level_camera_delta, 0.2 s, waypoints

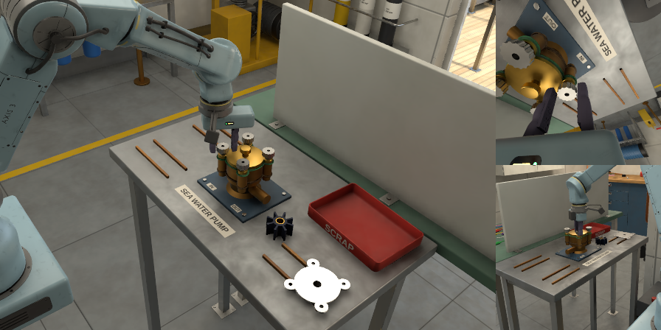R -44 600 856, 0 100 0, -98 0 -19, 34. Base. Camera 717, 3 60 80, 100 -4 0

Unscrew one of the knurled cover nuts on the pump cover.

R501500507500554500500 B500500500
